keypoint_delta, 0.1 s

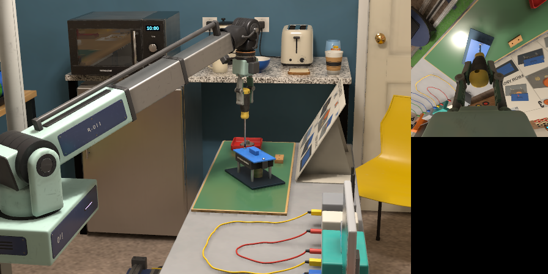R 117 517 2177, -2 100 0, 70 2 72, 32. Base. Camera 779, -1 28 96, 100 2 0

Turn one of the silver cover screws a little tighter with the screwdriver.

R502479492526500523478499479 B500500500
